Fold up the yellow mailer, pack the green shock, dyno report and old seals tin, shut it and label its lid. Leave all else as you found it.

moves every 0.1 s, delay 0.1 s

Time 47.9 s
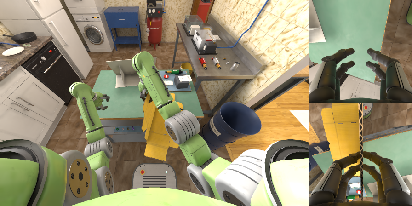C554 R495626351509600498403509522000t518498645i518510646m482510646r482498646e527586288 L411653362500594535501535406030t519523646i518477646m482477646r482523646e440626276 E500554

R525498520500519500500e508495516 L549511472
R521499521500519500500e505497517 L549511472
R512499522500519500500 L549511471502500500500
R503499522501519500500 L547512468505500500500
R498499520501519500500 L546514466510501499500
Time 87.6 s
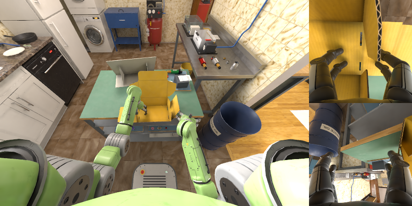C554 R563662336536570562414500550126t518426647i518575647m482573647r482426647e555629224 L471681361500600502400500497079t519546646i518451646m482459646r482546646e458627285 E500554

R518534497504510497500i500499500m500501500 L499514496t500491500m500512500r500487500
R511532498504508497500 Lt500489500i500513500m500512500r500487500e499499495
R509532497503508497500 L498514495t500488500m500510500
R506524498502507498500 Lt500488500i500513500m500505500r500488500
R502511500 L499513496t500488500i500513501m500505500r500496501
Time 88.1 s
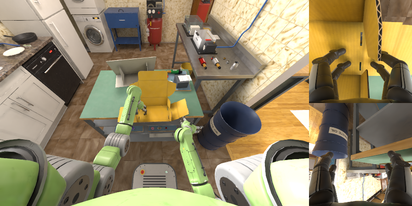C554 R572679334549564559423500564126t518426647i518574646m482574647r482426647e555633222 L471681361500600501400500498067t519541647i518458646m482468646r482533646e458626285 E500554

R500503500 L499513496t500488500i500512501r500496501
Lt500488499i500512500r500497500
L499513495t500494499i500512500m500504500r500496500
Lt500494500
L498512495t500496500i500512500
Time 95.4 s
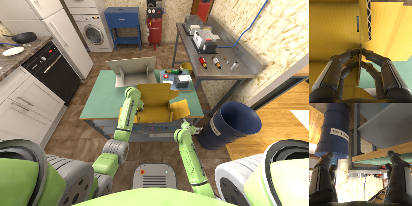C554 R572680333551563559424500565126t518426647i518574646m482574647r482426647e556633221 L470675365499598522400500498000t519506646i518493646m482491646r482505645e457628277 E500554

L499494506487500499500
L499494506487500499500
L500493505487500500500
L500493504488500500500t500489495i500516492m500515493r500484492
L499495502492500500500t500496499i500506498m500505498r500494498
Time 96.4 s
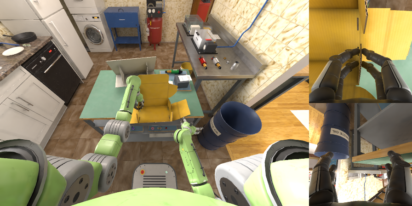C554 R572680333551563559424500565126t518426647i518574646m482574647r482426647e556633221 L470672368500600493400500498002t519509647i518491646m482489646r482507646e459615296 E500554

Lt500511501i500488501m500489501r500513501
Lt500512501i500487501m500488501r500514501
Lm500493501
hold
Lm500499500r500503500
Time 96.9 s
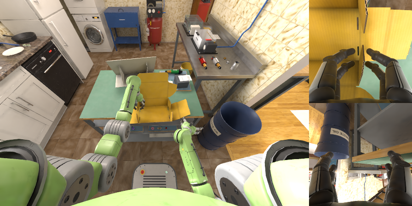C554 R572680333551563559424500565126t518426647i518574646m482574647r482426647e556633221 L470672368500600493400500498028t519522647i518478647m482477646r482521646e459615296 E500554

Lt500501500
hold
L499500499
hold
L499499499
L499499499
L498499499
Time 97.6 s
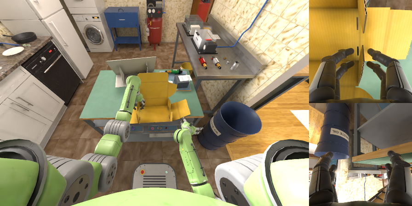C554 R572680333551563559424500565126t518426647i518574646m482574647r482426647e556633221 L470672368500600493400500498032t519524647i518476647m482476647r482524646e459615296 E500554

hold
hold
L499500499
hold
L499499499
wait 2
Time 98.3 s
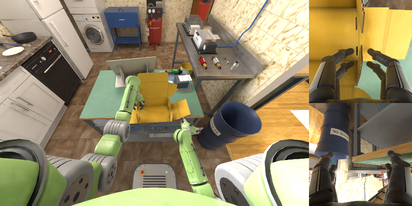C554 R572680333551563559424500565126t518426647i518574646m482574647r482426647e556633221 L469672368500600493400500498032t519524647i518476647m482476647r482524646e459615296 E500554

hold
L500500492500499500500t500498499i500501500m500501500
L500501484t500494498i500507498m500506498r500494498
L500501480500498500500t500498500i500502500m500502500r500498500
L500501481t500499500i500503500m500503500r500498500
L500501481499499499500t500495499i500508498m500508498r500493499e499507486
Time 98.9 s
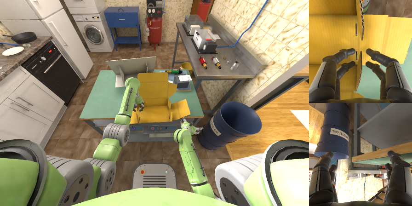C554 R572680333551563558424500565126t518426647i518574646m482574647r482426647e556633221 L469673364500600493400500497024t519520646i518480646m482479646r482522645e458617291 E500554

L500501483499499499500t500499500i500501500m500501500r500500501e499507488
L500500489499499500500t500502501i500497501m500497501r500501501e499504493
hold
hold
Lt500497500i500503500m500502500r500497500
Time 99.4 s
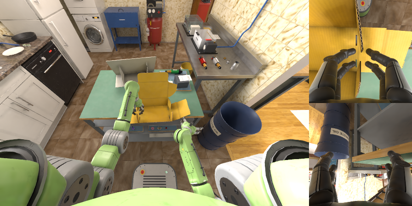C554 R572680333551563559424500565126t518426647i518574646m482574647r482426647e556633221 L469673357500600492400500494024t519521647i518480646m482480646r482520647e458620286 E500554

L500500499t500495500i500505500m500505500r500495500
Lt500495500i500505500r500495500
Lt500495500i500505500m500505500r500495500
Lt500495500i500505500m500505500r500495500
Lt500495500i500505500m500505500r500495500
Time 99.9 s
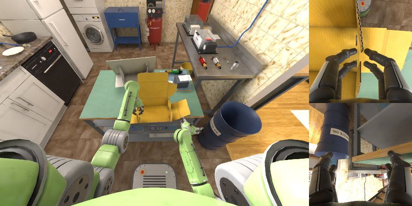C554 R572680333551563559424500565126t518426647i518574646m482574647r482426647e556633221 L469673356500600492400500494016t519516647i518484647m482484647r482516647e458620286 E500554

Lt500495500i500505500m500505500r500495500
Lt500495500i500505500m500505500r500495500
Lt500495500i500505500m500505500r500495500
Lt500495500i500505500m500505500r500495500
Lt500497499i500504499m500503499r500497499
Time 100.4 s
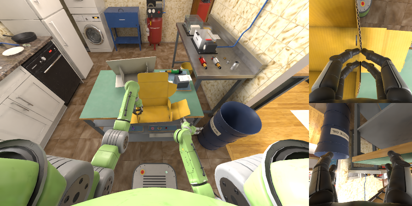C554 R572680333551563559424500565126t518426647i518574646m482574647r482426647e556633221 L469673356500600492400500495001t519508647i518491647m482491647r482509647e458620286 E500554

Lt500494497i500510495m500509496r500491496
Lt500490494i500516491m500515492r500485492
Lt500488493i500518490m500516491r500483491
Li500517492m500515492r500484492
Li500516492
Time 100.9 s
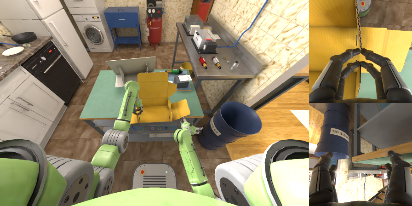C554 R572680333551563559424500565126t518426647i518574646m482574647r482426647e556633221 L469673356500600492400500495000t519507646i518493646m482493646r482507646e458620286 E500554

Lt500489495
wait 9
L502505499502500500500
L505510499505500500500
L506514498506500501500
L507517498505500501500
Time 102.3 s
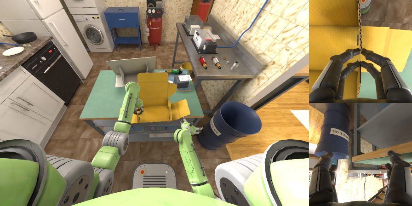C554 R572680333551563559424500565126t518426647i518574646m482574647r482426647e556633222 L470675357500600497400500494000t518507646i518493646m482493645r482507646e458621285 E500554

L508518499502500503500
L508517500500500505500
L508517499499500507500
L508514499500500507500
L505511498
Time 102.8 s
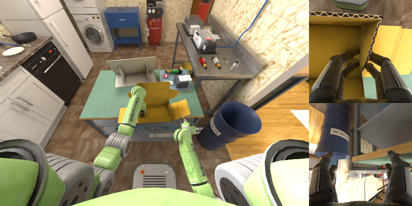C554 R572680333551563559424500565126t518426647i518574646m482574647r482426647e556633221 L474681357492600500400492494000t518507647i518494645m482493645r482507646e460625283 E500554

hold
hold
hold
hold
hold
hold
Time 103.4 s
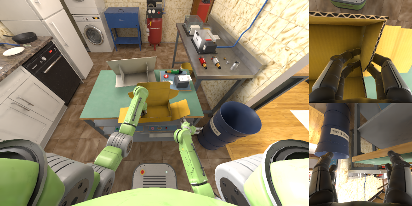C554 R572680334551563559424500565126t518426647i518574646m482574647r482426647e556633222 L475681358489599500401489495000t518508647i518495645m482493645r482507646e462624284 E500554

R501500501
hold
R500500501
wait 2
R502500503500498500500
R503497505500496500500
R499487505499494501500
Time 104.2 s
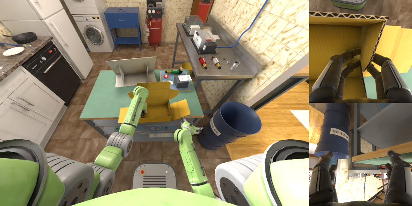C554 R573680334550563559424500564126t518426647i518574646m482574647r482426647e556633222 L475681358489599500401489495000t518508647i518495645m482494645r482507646e462624284 E500554

R494476505498493502500
R492471505497492502500
R490471505496492502500
R487475505496492502500
R485480504497494502500
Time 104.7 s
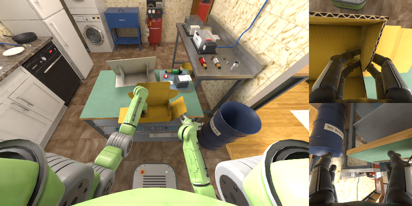C554 R570668336540567563416500554126t518426647i518574646m482574647r482426647e554631221 L475681358489599500401489495000t518508647i518495645m482494645r482507646e462624284 E500554

R484482504498494502500
R484482504497494502500
R486485506494493503500
R488487509492492503500m500503498 L501511498
R490487511491491503500m500504498
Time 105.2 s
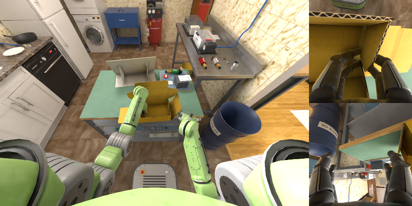C554 R562659338532571563411500545126t518426647i518574646m482571648r482426647e554629225 L475681358489599500401489495000t518509647i518495645m482494645r482508646e462624284 E500554

R489488511491490504500t500503500i500497500m500502498r500503500
R487490512491490505500t500504501i500493502m500498500r500507502
R484494513490490505500t500510503i500485504m500488503r500515504
R482495515490490505500t500519504i500472505m500474504r500528505
R482496515490490505500t500519503i500472503m500474503r500529503
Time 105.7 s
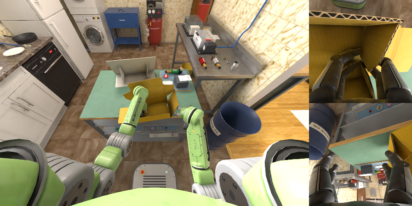C554 R555653343513583554404498527119t518431648i518566649m482564649r482433649e551627237 L475680358489599501401489494000t518509647i518496644m482496644r482509647e462624284 E500554

R484497513491491505500t500523501i500466499m500469499r500535499
R485499512492493504500t500515499i500478497m500481497r500522497
R486502511492494503500t500488496i500522495m500526494r500478495
R487503510493495503500t500493496i500513496m500521494r500487496
R488504509493495503500t500498497i500514497m500526493r500486497
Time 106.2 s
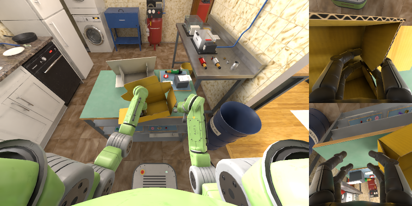C554 R547652349498590543401492512062t518455650i518533650m482530650r482467650e551624251 L475680358490599501401490494000t518510648i518497643m482497643r482511647e462624284 E500554

R487503510493495503500t500501498i500511497m500519493r500493498
R486504510493495503500t500492499i500520498m500525494r500487499
R486504510493495503500t500499500i500514499m500513497r500498500
R485506510492495504500t500497500i500520498m500512497r500496500
R485508512491495504500t500501500m500506499r500501500
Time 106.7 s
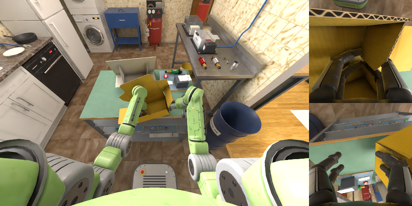C554 R543653352489594533401487504082t518446647i518544647m482559644r482447647e550622262 L474680359492600501401492494000t518510648i518498642m482498642r482511647e461625284 E500554

R483512511490496504500t500499500i500520497m500508500r500499500
R481515511490496504500t500503500i500520497m500506502r500502500
R479516510490495504500t500502500i500524497m500508502
R478517509490496503500t500503500i500517498m500503502
R479518507490497502500t500503500i500515499m500503502r500504500
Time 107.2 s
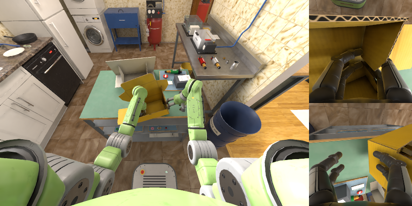C554 R537655358475595516403475495073t518449647i518538647m482548645r482448647e550618275 L473680359489599501401489493000t518511648i518499642m482500642r482514648e460625284 E500554

R481519505491498501500i500514499m500503501r500502500
R482520503492499500500t500504500i500515500m500505501r500504500
R481521502492500499500i500512501m500502501e495497513
R481521501493500498500t500505500i500520501m500508501r500506500
R480520500494500497500t500503500i500520502m500508501r500502500
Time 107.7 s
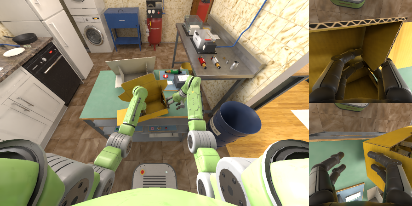C554 R534659362465594503406465494054t518453647i518523645m482533646r482452647e551615284 L472680359488599501401488493000t518511648i518498643m482501642r482517649e460625284 E500554

R481519498496500496500t500505500i500520502r500504500
R481519497t500501500i500519502m500510501r500501500 L505514497498501497500
R482517496t500502500i500526502m500514501r500504500
Ri500533503m500519501
Ri500538503m500523501
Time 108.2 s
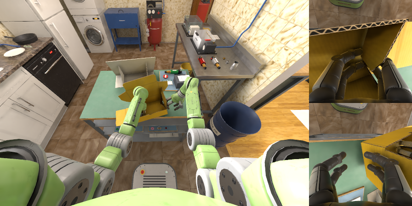C554 R532663362463593501407464494042t518458647i518516643m482525645r482456647e551616286 L472681359486599501401486494000t518512648i518498643m482503641r482519649e460625284 E500554

Rt500501500i500543502m500526501
Ri500546500m500528500
Ri500548498m500528500
Ri500546496m500526499
Ri500545495m500524499
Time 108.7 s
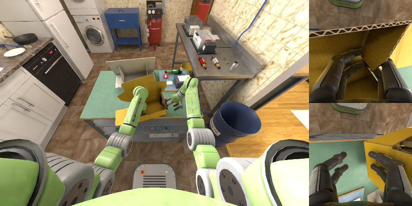C554 R532663362464593500407464494053t518459647i518528646m482536647r482459647e551615287 L472681359485599501401486494000t518513648i518499643m482504641r482519649e460625284 E500554

Ri500544494
R483512497i500545494m500522499
R488510498i500546493
R494508499i500546493
R499506500i500546492
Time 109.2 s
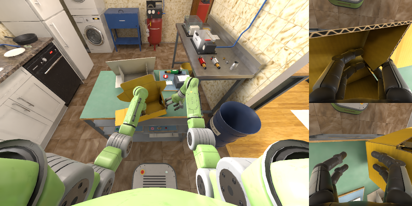C554 R533663362464593500407464494060t518459647i518535646m482542646r482459647e551615287 L472680359486599501401486494000t518513648i518500643m482504640r482520649e460625284 E500554

R502504501m500516499
R506504502m500511499
R509504504i500534493m500505500
R511503505i500528494m500495501
R512502505i500520496m500486501
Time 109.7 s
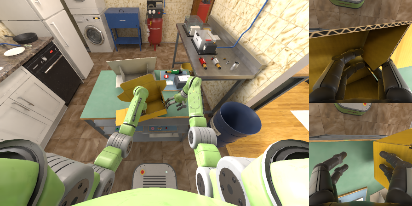C554 R540664363466594499406466494081t518459647i518557645m482558646r482459647e555614288 L474680358487599501401487494000t518513648i518499643m482504640r482519649e462625284 E500554

R514502504i500511498m500485501
R516501504i500504499m500489500
R516501504i500498501m500494500
R515501504i500493501
R511502502i500487502
